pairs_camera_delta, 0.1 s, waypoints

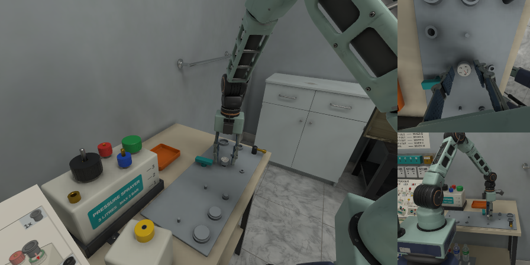R 100 97 733, -3 88 47, 98 12 -16, 50. Base. Camera 1232, 3 -88 -47

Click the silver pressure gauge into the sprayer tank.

position x=+0 y=+0 z=+0 rotation rx=+0.0 ry=+0.5 rz=+0.0 grip=-29 | base forward=+0 left=+0 turn_left=+0.0
